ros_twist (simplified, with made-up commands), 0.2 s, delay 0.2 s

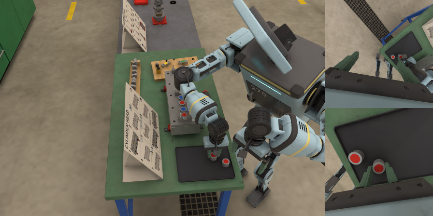R 457 -7 39, 0 0 -100, 82 -57 0, 34. L 550 212 338, 0 0 -100, 0 -100 0, 110. Base. Camera 1130 494 1229, -41 -55 -72, -78 63 -4

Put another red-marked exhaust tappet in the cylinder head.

right_twist: {linear: {x: -0.010, y: -0.036, z: 0.243}, angular: {x: 0.00, y: 0.00, z: 0.00}}
right_gripper: {position: 0.000}
left_twist: {linear: {x: 0.000, y: 0.000, z: 0.000}, angular: {x: 0.00, y: 0.00, z: 0.00}}
left_gripper: {position: 0.110}
cmd_vel: {linear: {x: 0.000, y: 0.000}, angular: {z: 0.00}}
